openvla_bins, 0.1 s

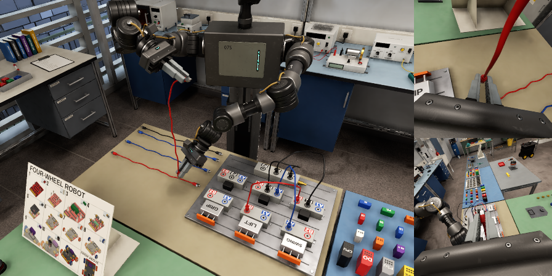R -72 -181 837, 77 63 -4, -49 56 -67, 12. L -108 141 1143, -58 79 18, -51 -53 68, 12. Base. Camera 940, -4 -78 -62

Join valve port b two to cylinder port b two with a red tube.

128 128 128 120 122 129 0 132 125 123 128 128 128 0 128 128 128
